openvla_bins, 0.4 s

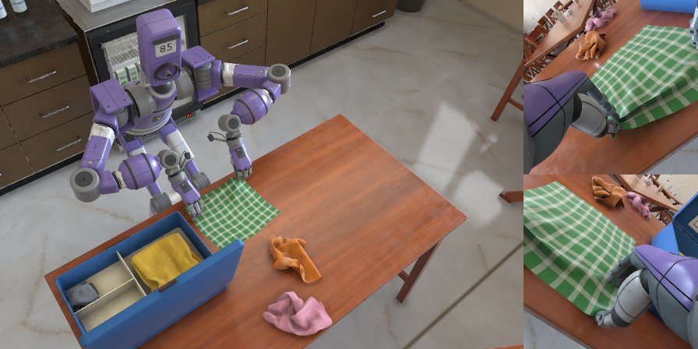R -260 124 1803, -2 65 76, 67 58 -47, 50, tips 15 14 124, 21 79 126, 4 79 125, -12 80 121. L -89 8 1865, -3 64 77, -50 -68 54, 0, tips 16 -38 125, 21 -53 126, 3 -49 127, -13 -47 121. Base. Camera 1486, 3 -64 -77

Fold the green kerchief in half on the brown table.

129 129 127 128 128 128 102 128 132 128 128 122 128 128 122 128 128 122 128 128 128 128 128 128 128 0 128 128 128 128 128 128 128 128 128 128 128 128 128 128 128
